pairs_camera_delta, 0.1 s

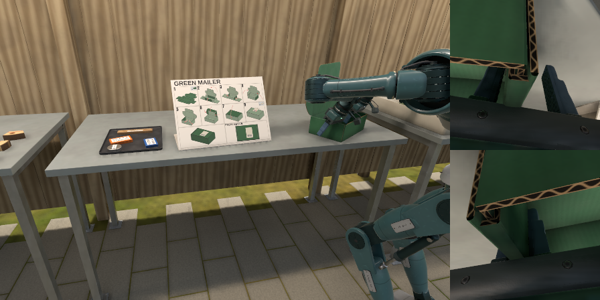R 646 -158 1424, -30 69 66, -73 28 -63, 9. L 459 -83 1257, -37 70 61, -74 18 -65, 45. Base. Camera 475, 1 -91 -42

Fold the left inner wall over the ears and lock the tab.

R: position x=+7 y=+12 z=+12 rotation rx=+0.4 ry=+1.1 rz=-0.6 grip=-9 | L: position x=-7 y=+21 z=+5 rotation rx=-1.5 ry=-1.2 rz=+1.3 grip=-2 | base forward=+0 left=+0 turn_left=+0.0
